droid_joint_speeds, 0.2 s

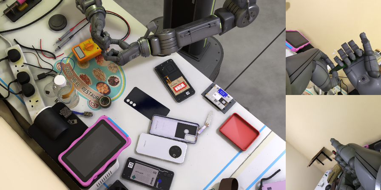R joints 11 35 -43 121 37 -4 85, 428 21 321, 0 100 9, 100 -1 9, 0, tips 54 80 67, 19 43 61, 4 43 63, -10 39 60, -25 42 61. L joints -6 13 -26 115 55 -19 46, 444 -29 252, 17 -99 0, -99 -17 1, 0, tips 15 -28 91, 16 -45 92, 5 -38 52, -8 -36 47, -18 -35 42. Torso joints 805. Base. Camera 904 445 1380, -32 -23 -92, -53 85 -3

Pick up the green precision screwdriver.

[0.00, 0.00, 0.00, 0.00, 0.00, 0.00, 0.00, 1.00, 0.000, 0.000, 0.000, 0.000, 0.003, -0.005, 0.000, 0.003, -0.005, 0.000, 0.000, 0.000, 0.000, -0.003, -0.008, 0.00, 0.00, 0.00, 0.00, 0.00, 0.00, 0.00, 1.00, 0.000, 0.000, 0.000, 0.000, 0.000, 0.000, 0.000, 0.000, 0.000, 0.000, 0.000, 0.000, 0.000, 0.000, 0.000, 0.000, 0.000, 0.000, 0.00]
